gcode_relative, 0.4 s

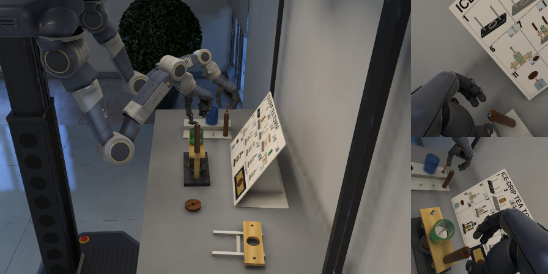R 445 -7 283, 0 -1 -100, 77 64 0, 35, tips 15 22 124, 23 72 126, 6 71 125, -10 40 66, -21 39 60. L 590 323 160, 0 0 -100, -98 18 0, 35, tips 15 -22 125, 24 -72 125, 6 -72 125, -10 -40 66, -22 -39 59. Base. Camera 384 -1288 939, 6 86 -50, 100 -6 2

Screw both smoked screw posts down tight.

T1 G91 G1 X-0.8 Y1.5 Z-22.6 A0.0 B0.0 C0.0 S34.9
T2 G91 G1 X0.6 Y-0.1 Z-23.5 A0.0 B0.0 C0.0 S34.7
